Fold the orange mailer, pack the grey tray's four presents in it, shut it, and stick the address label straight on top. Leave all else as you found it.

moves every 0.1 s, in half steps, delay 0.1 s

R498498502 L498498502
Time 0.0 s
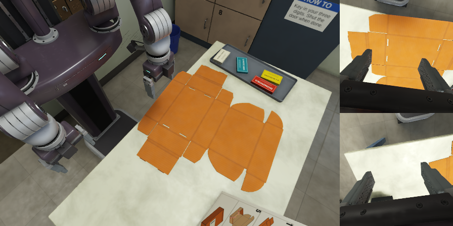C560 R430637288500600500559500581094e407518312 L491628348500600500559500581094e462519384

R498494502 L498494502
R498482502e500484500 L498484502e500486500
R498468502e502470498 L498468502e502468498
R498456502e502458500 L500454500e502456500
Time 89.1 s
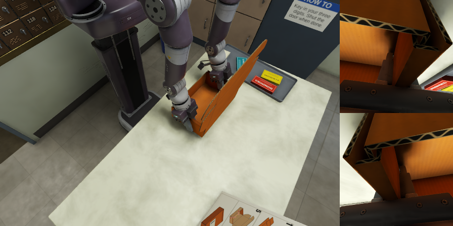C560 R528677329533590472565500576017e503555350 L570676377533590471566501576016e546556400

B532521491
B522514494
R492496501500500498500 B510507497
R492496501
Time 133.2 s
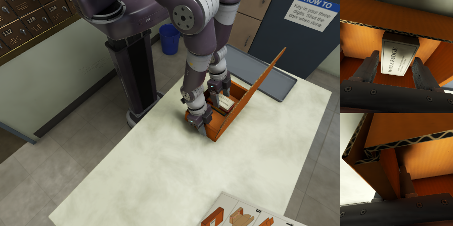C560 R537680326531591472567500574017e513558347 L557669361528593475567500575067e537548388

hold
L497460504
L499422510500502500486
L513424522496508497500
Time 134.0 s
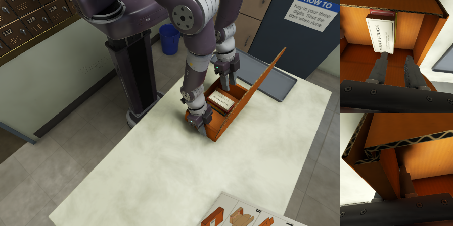C560 R537680326531591472567500575017e513558347 L566653370528588463578501562017e546533399

L556480557486526488483
L557480551484528488500
L560480544487528490500
L571480533489524491500
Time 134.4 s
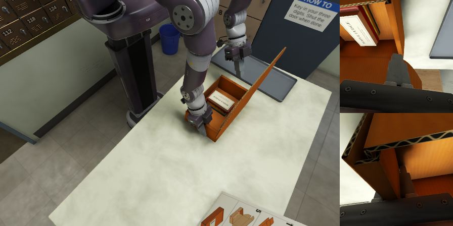C560 R537680326531591472567500575017e513558347 L579649381526582448589500545000e562533414

L584480521489520495500
L590482512492520497500
L594482510491520495500
L592482508491520495500
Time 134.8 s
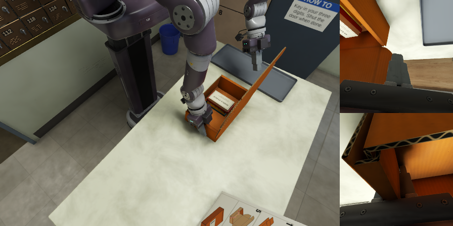C560 R537680326531591472567500575017e513558347 L598645384520577439595500531000e574533427

L586482507492518497500
L553488505496512499500
hold
hold
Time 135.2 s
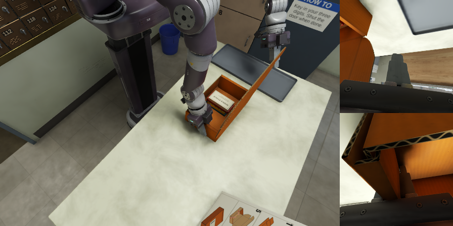C560 R537680327531591472567500575017e513558347 L611643386515574435598500522000e581535432

hold
L496498501
hold
L494502489
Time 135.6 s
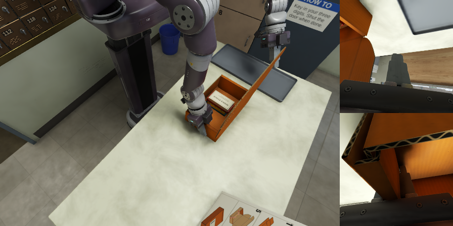C560 R537680327531591472567500575017e513558347 L610643386515574435597500522000e581535432

L485508466
L477512451500498498500
L473512447
L467508462500498500500
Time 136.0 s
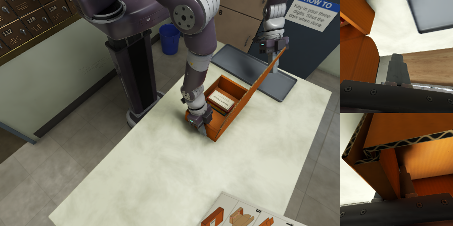C560 R537680327531591472567500575017e513558347 L607645377516574435597499523000e578537425

L454502486500498500500
L444498504
L436498507
L433502499500498500500
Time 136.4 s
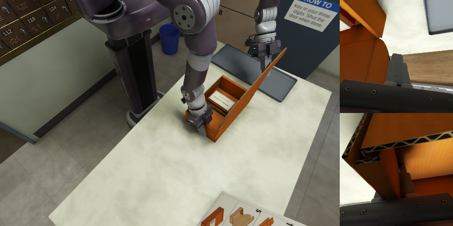C560 R537680326530591471568501573017e513558347 L597645376517574435597499524000e573536422

L438504490500488500500
L446506485500478500500
L455508480500474500500
L462512475502472500500
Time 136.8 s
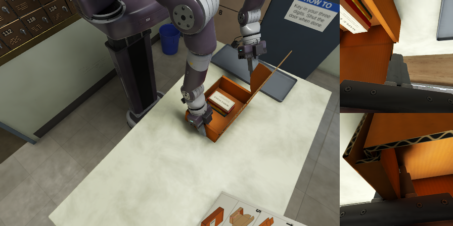C560 R537680326531591471568500573017e513558347 L585646373526574437593499537000e565536415

L468512470502472502500
L477510463500474500500e456510445
L486510459500476500500e461512449
L496510456500476500500e464512454
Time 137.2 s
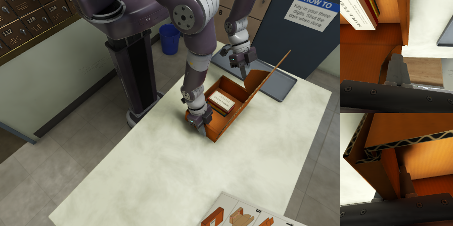C560 R537680326531591472568500574017e513558347 L580649366537574444584500555000e555538404

L504508455500478500500
L509504458500482500500
L511502464500486500500
L512498468500490500500
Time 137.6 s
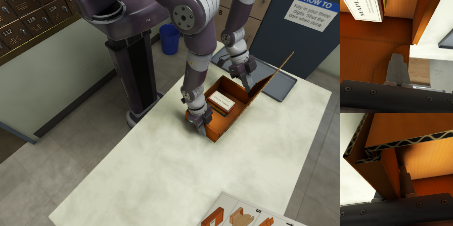C560 R537680326531591472568500574017e513558347 L582650358544574450575500566000e550540398

L514498470498492500500
L513498476498494500500
hold
L503496496
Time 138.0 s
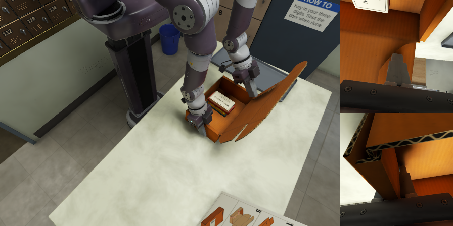C560 R537680326531591472568500573017e513558347 L584650353546574451572500569000e549541396

hold
L491496509
L471494526500498498500
L455490540
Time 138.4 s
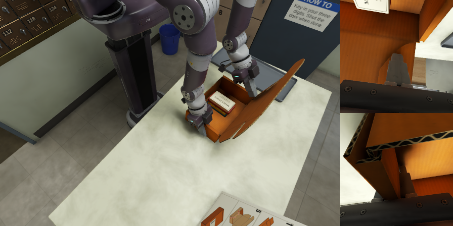C560 R537680326531591472568500573017e513558347 L581649355547574452572500570000e547540396

L450490545498496498500
L448488545
L448490545
L460492536500498500500
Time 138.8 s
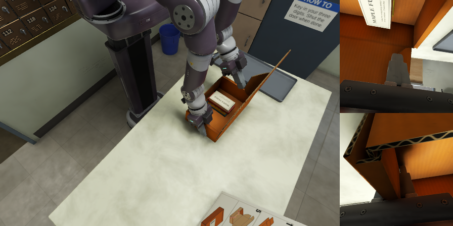C560 R537680326531591472567500574017e513558347 L571647364548573452570500571000e541537396

L480496519
hold
L498498502
hold
